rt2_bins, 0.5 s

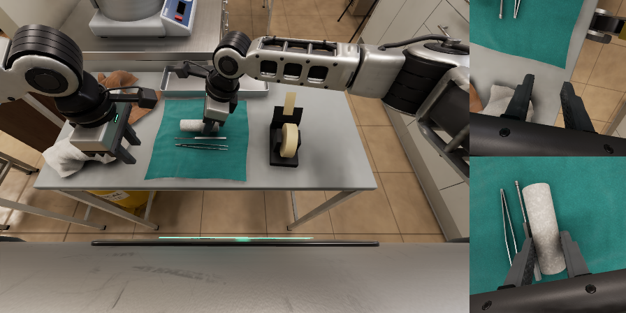R 424 75 835, 0 34 -94, 100 0 0, 32. L 311 220 892, 0 0 -100, -100 0 0, 35. Base. Head 0 62. Camera 104 0 1253, 47 0 -88, 0 -100 0

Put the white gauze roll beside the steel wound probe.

0 125 128 121 128 128 128 184 128 128 128 128 128 128 174 128 128 128 128 128
